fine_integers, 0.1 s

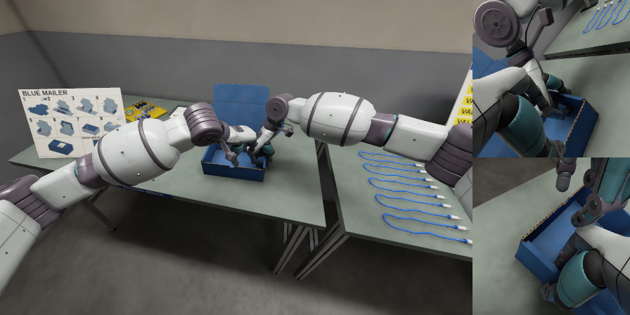R 727 -121 40, 0 -34 -94, -3 94 -34, 0, tips 24 46 152, 24 74 154, 8 56 79. L 671 -28 131, 16 -5 -99, -67 73 -14, 29, tips 21 -22 153, 22 -89 154, 9 -54 93. Base. Camera 203 0 585, 72 0 -70, 0 -100 0
72682,-12058,3952,388,-30871,5427,0,2354,4566,15229,2408,7352,15360,843,5619,7931,67072,-2784,13097,-10906,27964,-1535,2884,2132,-2244,15317,2215,-8932,15433,857,-5406,9323,0,0,0

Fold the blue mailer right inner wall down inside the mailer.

72664,-11937,3986,399,-30909,5443,10,2309,5378,14930,2476,6906,15240,844,5520,7947,65891,-4601,12823,-12391,26742,-2196,3176,2125,-2234,15316,2115,-9532,15433,853,-5419,9364,-5,1,1
